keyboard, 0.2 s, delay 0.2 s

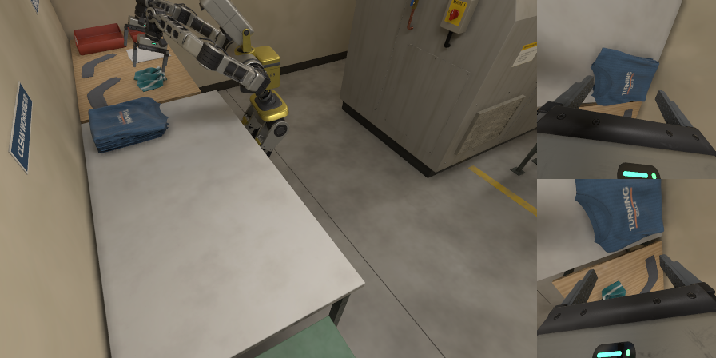R -634 596 1497, -36 92 -18, -82 -40 -42, 109. L -525 597 1279, -35 92 -18, -82 -39 -41, 109. Base. Camera 973, -1 71 70, 100 1 0

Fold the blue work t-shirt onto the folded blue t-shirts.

R> a1
